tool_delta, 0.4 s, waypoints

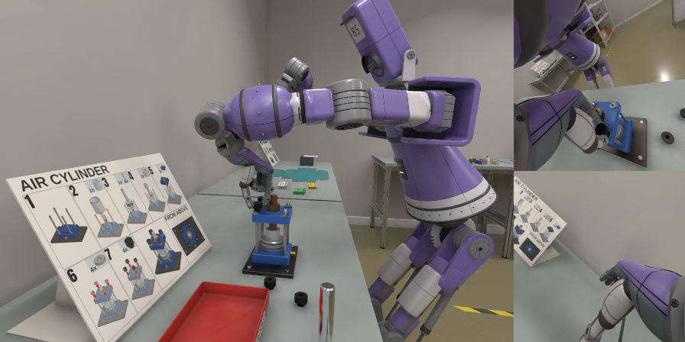R 35 12 1106, 0 100 0, -100 0 2, 96, tips 15 -12 123, 21 106 124, 4 106 125, -13 107 122. L 1 189 713, 0 100 0, -87 0 -49, 8, tips 15 -30 124, 16 -64 125, 7 -43 68, -10 -40 60. Base. Camera 350, 0 16 99, 100 0 0

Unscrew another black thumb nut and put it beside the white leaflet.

R500500500 L500500500500500397492t501491497i501510497m500500497r500499497 B500500500
